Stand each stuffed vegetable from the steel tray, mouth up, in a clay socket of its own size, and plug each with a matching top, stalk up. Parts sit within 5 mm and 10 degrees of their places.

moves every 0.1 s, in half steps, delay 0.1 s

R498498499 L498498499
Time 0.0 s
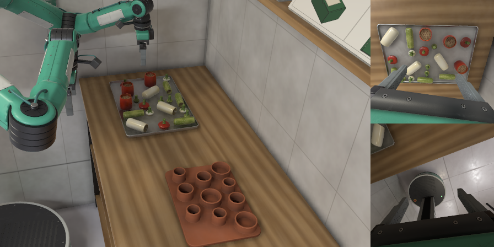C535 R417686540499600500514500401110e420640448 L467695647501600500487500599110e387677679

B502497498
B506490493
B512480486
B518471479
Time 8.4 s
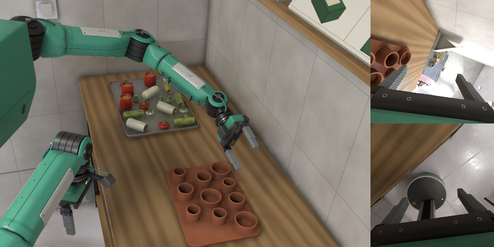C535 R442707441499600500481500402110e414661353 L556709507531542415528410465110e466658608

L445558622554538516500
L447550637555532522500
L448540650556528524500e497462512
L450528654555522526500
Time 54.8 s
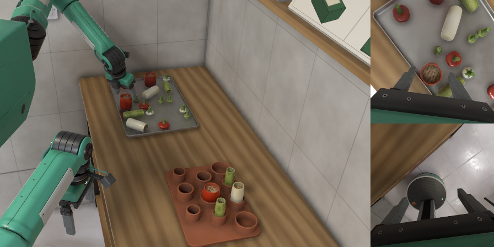C535 R442707442499600500481500402110e414660353 L451737636517594530587500451073e379626655

L497528498
L497512498
hold
L498500499
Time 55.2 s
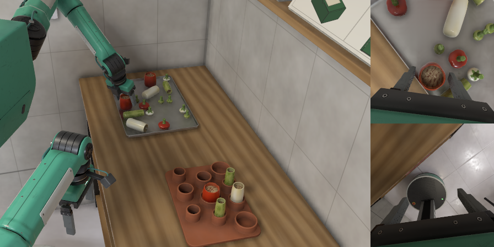C535 R442707442499600500481500402110e414660353 L451742636517594530587500451073e382627655

L498498499500500500476
L498498499
hold
hold
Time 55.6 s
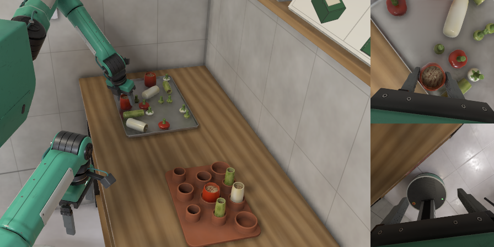C535 R442707442499600500481500402110e414660353 L451742636517594530587500451053e382627655

hold
L498498499500500500495
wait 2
L498472499
L501442496
L510414478500504500500
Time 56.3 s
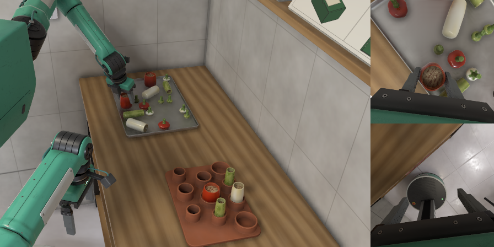C535 R442707442499600500481500402110e414660353 L451736636517594530587500451053e379625655

L525402454500508500500e478500497
L548426426500514500500
L566458402500518500500
L575480389500520500500
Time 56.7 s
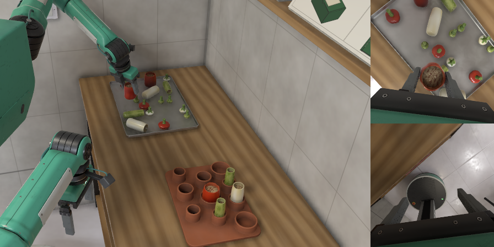C535 R442707441499600500481500402110e414660353 L461721621519594528582500443053e383628655

L576486387500522500500
L571488387500522500500
L570486385501522498500
L573488385499522497500
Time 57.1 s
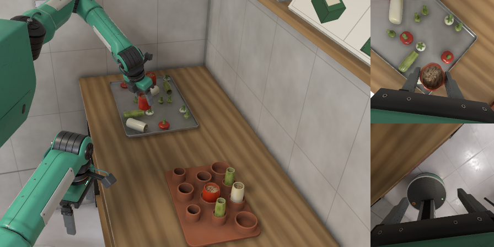C535 R442707442499600500481500402110e414660353 L477718596523594525571501430053e408640652

L574488386498522499500
L573488388500522500500e623536444
L571488387500520500500e618530436
L572486385499520497500
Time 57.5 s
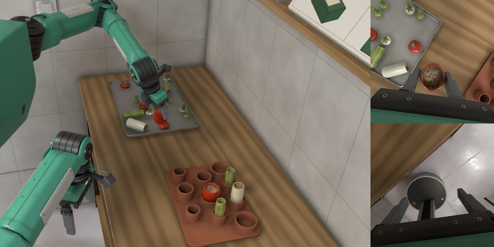C535 R442707442499600500481500402110e414660353 L494716571527594521559501419053e435648641

L569488387498522499500
L570488388498522499500
L570488388498522499500
L573486388499522497500
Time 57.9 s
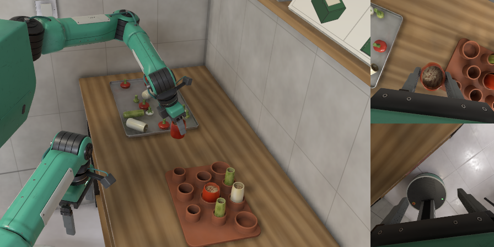C535 R442707441499600500481500402110e414660353 L510714547530594515545500411053e455654623

L573486388501522498500e578502403
L570488388501520498500
L571486387498522499500
L573488388498522499500
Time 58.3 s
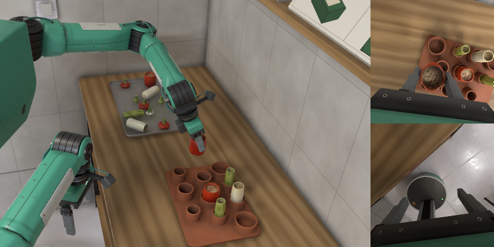C535 R442707441499600500481500402110e414660353 L527712521532594511530501405053e471654601

L574486390499522497500
L572486389499522497500
L572488389497520498500
L572494389497520498500
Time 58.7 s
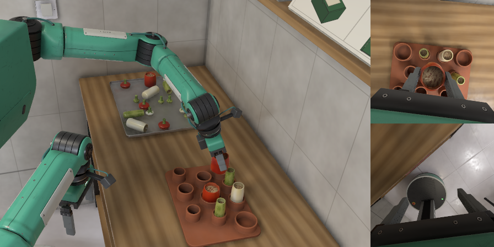C535 R442707441499600500481500402110e414660353 L543710497533594505515500401053e480654577

L571506391499522497500
L559540412499518497500
L544574436499512497500
L523582468499508497500
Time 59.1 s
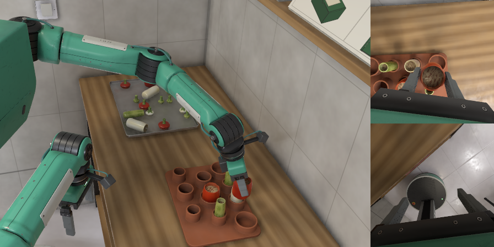C535 R442707441499600500481500402110e414660353 L556718476533594501501501400053e481658551

L508564491
L501536506
hold
L498500506
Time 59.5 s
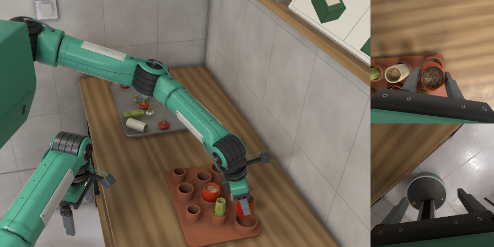C535 R442707441499600500481500402110e414660353 L557727475534594500500500400053e480662547

L498500503
hold
hold
hold
L497498505
